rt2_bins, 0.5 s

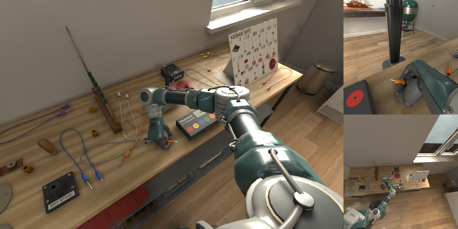R 423 -214 -1, -37 -37 -85, -70 72 -1, 0, tips 18 34 106, 19 56 108, 7 44 64, -10 41 57, -21 40 52. Base. Camera 121 -43 594, 56 -33 -76, -51 -86 0

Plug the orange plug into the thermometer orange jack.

0 137 129 173 134 106 75 255 128 122 132 127 134 132 128 129 127 128 130 127 128 129 128 128 128 128
